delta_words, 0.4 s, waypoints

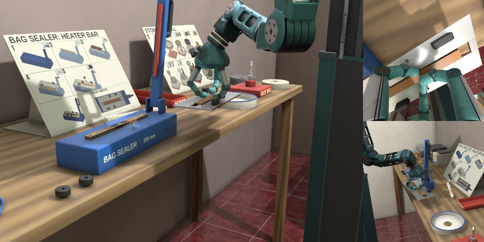R 88 242 1167, 1 100 9, 100 -2 9, 10, tips 0 -20 137, 0 0 125, -18 10 137. Base. Camera 326, 0 26 97, 100 0 0

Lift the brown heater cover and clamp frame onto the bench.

R left 24 down 34 away 80 tipaway 1 cw 2 tipright 1 close 10t500516489i500500500m521487482 B500500500
